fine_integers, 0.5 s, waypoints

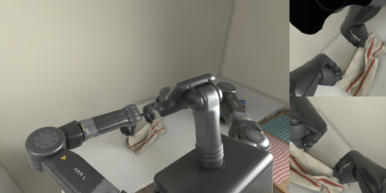R 547 -112 79, 1 0 -100, 97 25 1, 0, tips 15 38 125, 21 51 125, 6 50 126, -12 47 122, -28 49 109. L 523 18 82, 1 0 -100, -97 23 -1, 0, tips 15 -40 125, 22 -51 126, 2 -48 125, -13 -47 122, -27 -49 109. Base. Camera -58 285 675, 73 -45 -51, -55 -84 -5
54736,-11179,7938,19146,24832,134,0,1523,3830,12472,2097,5073,12521,622,5021,12644,-1244,4741,12192,-2798,4875,10941,52325,1783,8209,-19422,24575,-113,0,1487,-3988,12496,2167,-5128,12594,213,-4796,12495,-1253,-4665,12178,-2725,-4914,10929,0,0,0

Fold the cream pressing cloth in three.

54359,-11167,8938,19148,24838,115,0,1971,7502,10527,1913,3164,11538,492,3768,11978,-1244,4735,12193,-2784,4947,10940,51972,1727,9072,-19432,24596,-223,0,1993,-7793,10404,1845,-2756,11372,472,-3877,11957,-1252,-4741,12178,-2712,-4937,10927,6,2,-1
